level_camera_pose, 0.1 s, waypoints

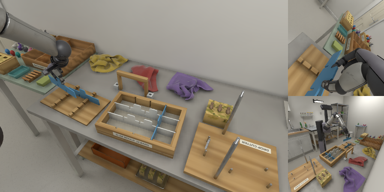R -391 492 644, 0 100 0, -79 0 61, 20, tips 13 15 105, 13 59 105, 5 37 56, -9 34 50. Base. Camera 651, -1 68 73, 100 2 0
R402623411500600500421500561020t500500500i500500500m500500500r500500500 B500500500

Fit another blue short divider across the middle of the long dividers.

R423623402500600499441501581006t501512498i502489498m500500499
